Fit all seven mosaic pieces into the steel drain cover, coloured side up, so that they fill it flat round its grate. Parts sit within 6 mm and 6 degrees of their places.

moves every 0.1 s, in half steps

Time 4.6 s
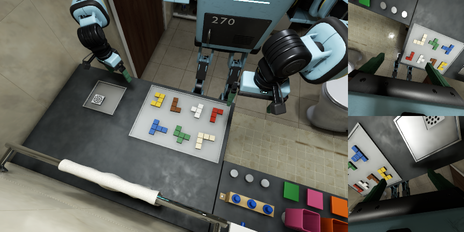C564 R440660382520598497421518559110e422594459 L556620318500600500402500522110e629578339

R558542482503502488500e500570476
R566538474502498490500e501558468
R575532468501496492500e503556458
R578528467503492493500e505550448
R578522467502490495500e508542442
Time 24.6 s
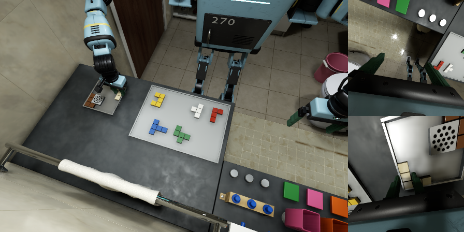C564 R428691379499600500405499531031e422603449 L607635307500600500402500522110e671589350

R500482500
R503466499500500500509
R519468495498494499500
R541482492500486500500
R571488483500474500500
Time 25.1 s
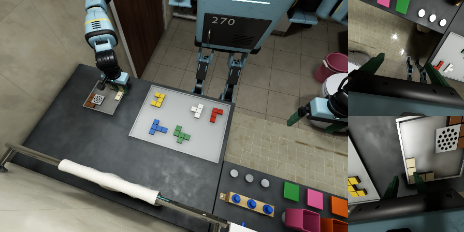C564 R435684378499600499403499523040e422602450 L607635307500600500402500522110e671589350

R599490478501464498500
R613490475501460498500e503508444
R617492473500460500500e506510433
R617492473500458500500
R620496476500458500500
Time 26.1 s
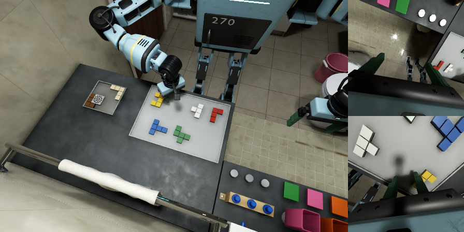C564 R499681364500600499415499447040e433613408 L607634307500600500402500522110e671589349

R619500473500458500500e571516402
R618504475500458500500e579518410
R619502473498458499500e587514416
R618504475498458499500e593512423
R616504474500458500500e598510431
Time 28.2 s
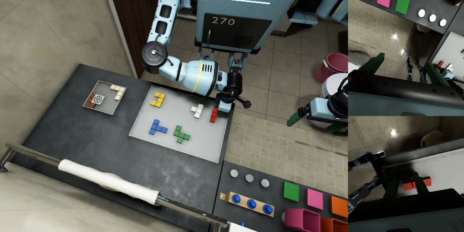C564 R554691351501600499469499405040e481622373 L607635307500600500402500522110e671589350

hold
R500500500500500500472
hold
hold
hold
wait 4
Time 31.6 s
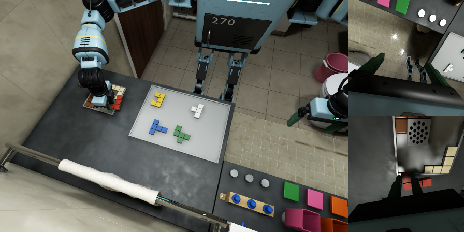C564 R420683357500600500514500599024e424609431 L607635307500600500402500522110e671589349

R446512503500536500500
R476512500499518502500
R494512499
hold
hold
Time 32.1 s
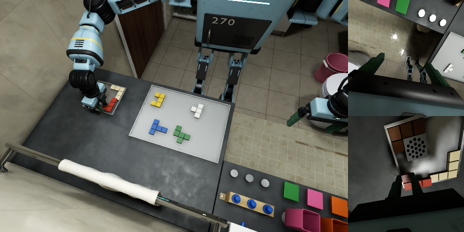C564 R412686357500600500531500595024e425610430 L607635307500600500402500522110e671589349

hold
R500502500
R500508500503498499500
R500510500
R500508500
R500506500
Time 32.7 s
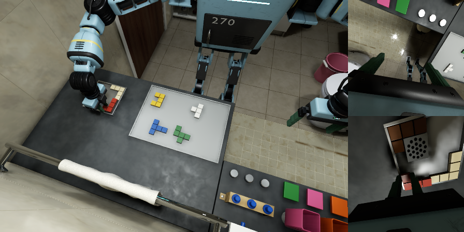C564 R412688357500600501530499595024e425611429 L607635307500600500402500522110e671589349

R500506500
R500508500
R500508500
R503506499
R503506497
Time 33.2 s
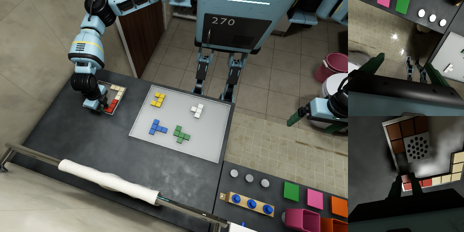C564 R413690357500600501530499595024e425612429 L607635307500600500402500522110e671589349

hold
R501502498
hold
hold
R500502500500500500510
R500502500500500500507
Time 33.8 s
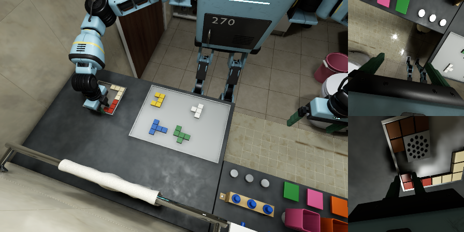C564 R413691357500600501530499595032e425612429 L607635307500600500402500522110e671589349

hold
hold
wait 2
R500484500
R503466499500500500510
R518466493
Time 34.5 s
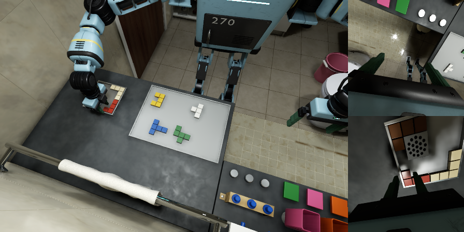C564 R414686356500600501530499595041e425611429 L607635307500600500402500522110e671589349

R539478486
R567484472
R590486463500502500500e508498471
R603490460e512500462
R605492459498502499500e516506454
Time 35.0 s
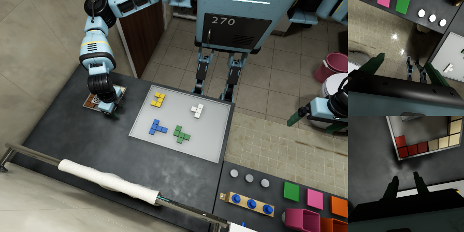C564 R433682349500600500531500595041e426610424 L607634307500600500402500522110e671589350

R607498460
R608498458
R609500456501502498500
R608504458
R605508461498502499500e540514439
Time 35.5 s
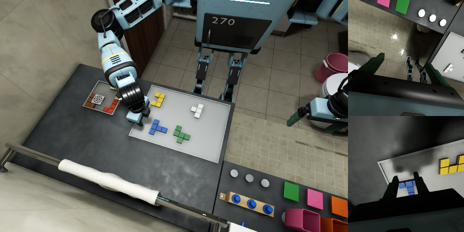C564 R466682336501600500533499595041e434615408 L607635307500600500402500522110e671589349

R597512464e541510442
R576514470
R550516480
R524508491
hold
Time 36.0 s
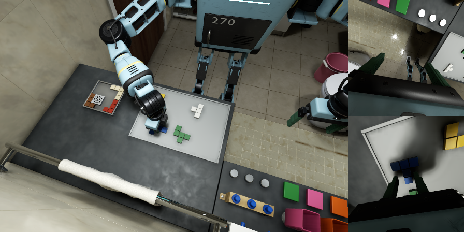C564 R481685330501600500533500594041e443618397 L607635307500600500402500522110e671589349

hold
hold
R498510504
R498520505502500501500
R498526505
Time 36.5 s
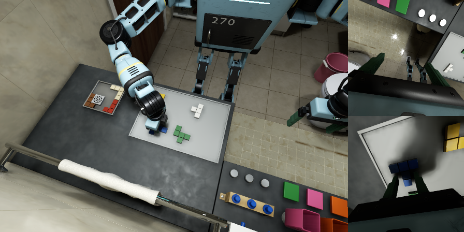C564 R480688331501600500533500594041e443619397 L607635307500600500402500522110e671589349

R499524502
R499520502499502502500
R499514502
R500506500500500500500
hold
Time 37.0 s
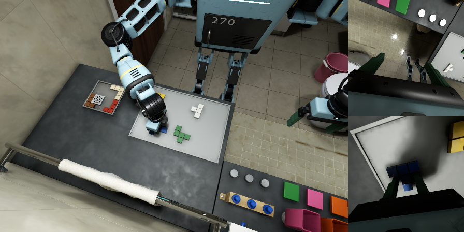C564 R480692331500600500534500594041e443621397 L607635307500600500402500522110e671589349

hold
R500500500
R500500500500500500472
hold
hold
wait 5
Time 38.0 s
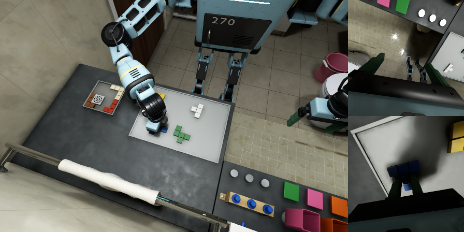C564 R480692331500600500534500594024e443621397 L607635307500600500402500522110e671589349

R500480500
R499464502500498500500
R490466507500486500500
R478480516500470500500
R458486525500448500500e470478528
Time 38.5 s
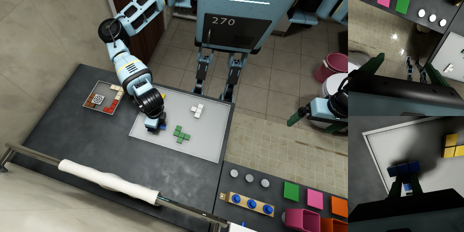C564 R479686332500600500526500596024e441618400 L607635307500600500402500522110e671589349

R447488536502430501500
R440490542503420499500
R438490543501416498500
R438492543500416500500
R438494543502414501500
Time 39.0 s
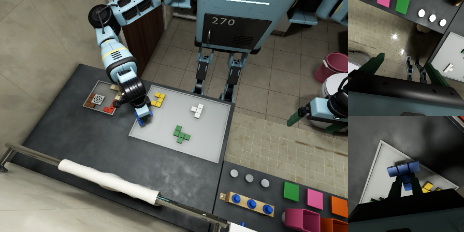C564 R462683344500600500450500587024e431613413 L607635307500600500402500522110e671589349

R437496544502414501500e473476552
R437496544500414500500
R438496543501414498500
R438498543503414499500
R436500542502414501500
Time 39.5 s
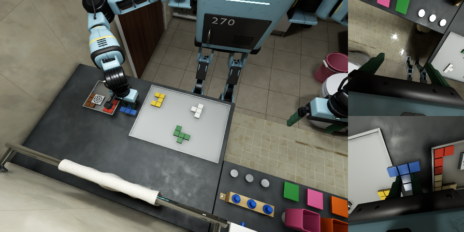C564 R444682356500600500403500522024e425608428 L607635307500600500402500522110e671589349

R437500544502414501500
R437500544500416500500
R438502543500416500500
R438504543500414500500
R438504543500414500500
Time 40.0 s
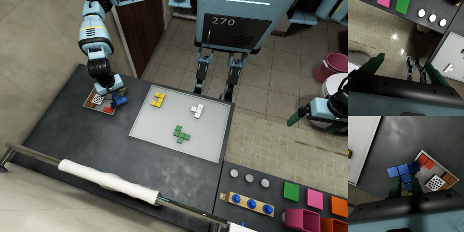C564 R427683368499600500417500444024e422605442 L607635307500600500402500522110e671589349

R440506542500418500500
R444508539502422501500
R456510531502438501500
R471510520500460500500
R484512511500480500500
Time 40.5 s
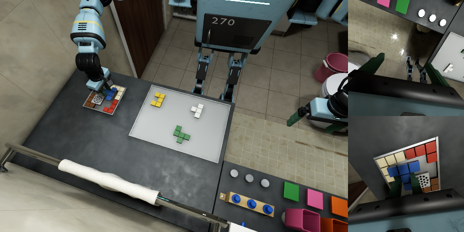C564 R414685377499600500463500407024e422603449 L607635307500600500402500522110e671589349

R497512503
R503508499
hold
hold
hold
R501500498
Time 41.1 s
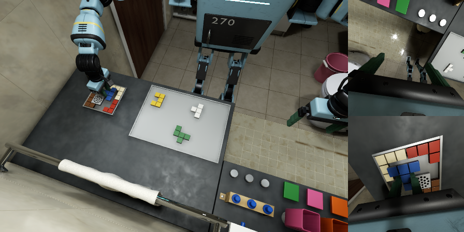C564 R413687378499600500468500405024e422603449 L607635307500600500402500522110e671589349

R500504496499500497500
hold
R500504500
R500506500
R500508500e500494496
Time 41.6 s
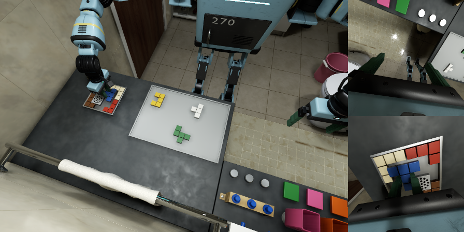C564 R413689377500600500468500405024e422604448 L607635307500600500402500522110e671589349

R500510500
R501508498
R502510501
R503508499
R503508499
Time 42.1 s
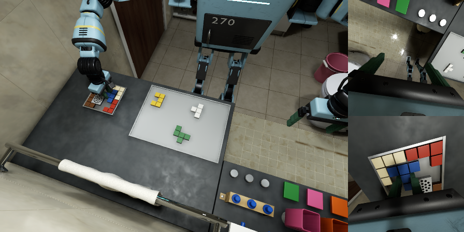C564 R414691377500600500468500405024e422604447 L607635307500600500402500522110e671589349

hold
hold
hold
R500500500500498500510
R500500500500498500507
hold
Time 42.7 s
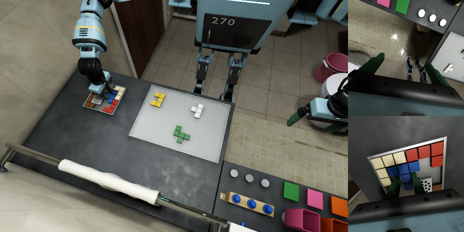C564 R414692377500600500469500405031e422604447 L607635307500600500402500522110e671589349

hold
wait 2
R500478500
R504460500500502500509
R519466495500508500500
R542480490500518500500
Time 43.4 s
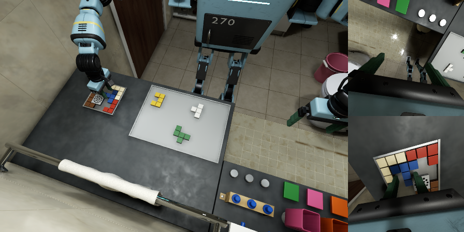C564 R415686377500600499467500405040e422603448 L607635307500600500402500522110e671589349

R572488481500530500500
R597490473500540500500
R611490470500546500500
R616492470500548500500
R618494469500548500500e507512444
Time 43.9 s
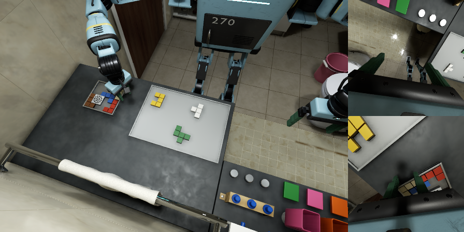C564 R438683370500600499437499422040e422605441 L607635307500600500402500522110e671589349

R618496471500550500500
R617496468500550500500
R618498469501550498500
R618498471500550500500e531526415
R618500471500550500500e537524411
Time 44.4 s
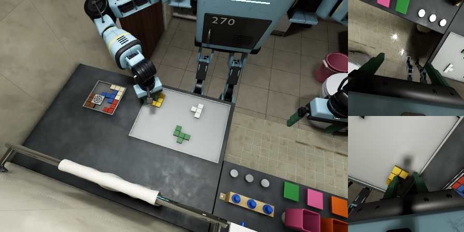C564 R474682361499600500407499463040e428611420 L607635307500600500402500522110e671589349

R616502470500548500500e545526413
R618502469500548500500e556530411
R617504468498550499500e564530414
R618508471498550499500e571532418
R613508471500548500500e577532424
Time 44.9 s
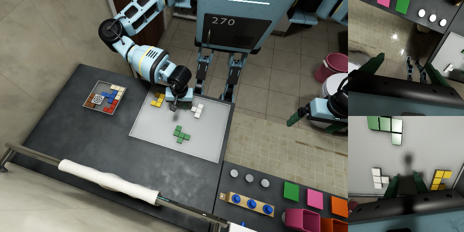C564 R507683353499600500400499509040e444619396 L607635307500600500402500522110e671589349

R605508474500544500500e578528436
R582512482501534498500
R554512487498522499500
R525508493498512499500
hold
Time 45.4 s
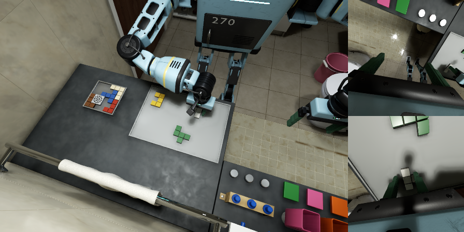C564 R526685348499600500407499536040e459625385 L607635307500600500402500522110e671589349

hold
hold
R499510497
R495520496
R495524496
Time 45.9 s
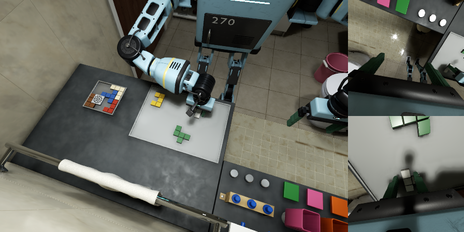C564 R526687347500600500407500536040e459626385 L607635307500600500402500522110e671589349

R496524498
R500520500498500499500
R500514500
hold
hold
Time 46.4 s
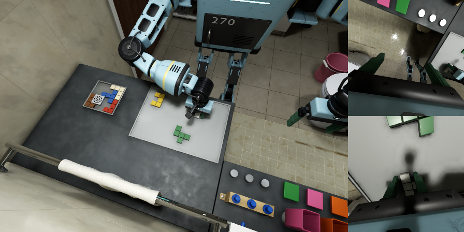C564 R525692347500600499407500537040e459628386 L607635307500600500402500522110e671589349

hold
R500500500500500500472
hold
hold
hold
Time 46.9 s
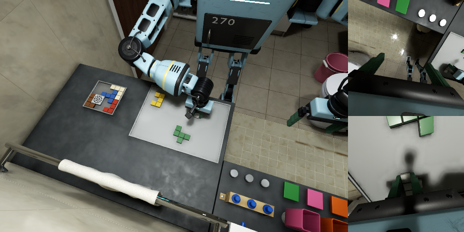C564 R525692347500600499407500537024e459628386 L607635307500600500402500522110e671589349

hold
hold
R500480500
R497464501
R481466505500506500500
R459480513500514500500
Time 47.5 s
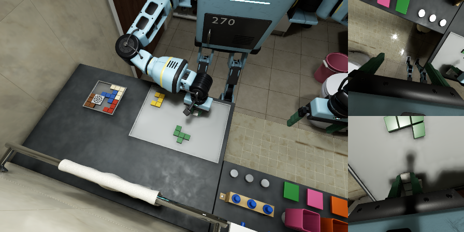C564 R522686348500600499408500540024e457626387 L607635307500600500402500522110e671589350

R429486521500526500500e443484540
R406490531502534501500e428480560
R391490535501538498500e422480577
R387490538500540500500e425478587
R387494538500540500500e433476588
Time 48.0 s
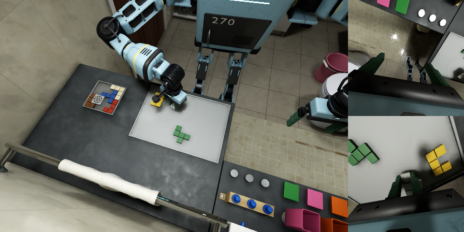C564 R495683357500600499427501568024e438621405 L607635307500600500402500522110e671589349

R385494537500542500500e440472592
R385494537502542501500e448468593
R385494537502540501500
R385498537500540500500
R385500539500540500500
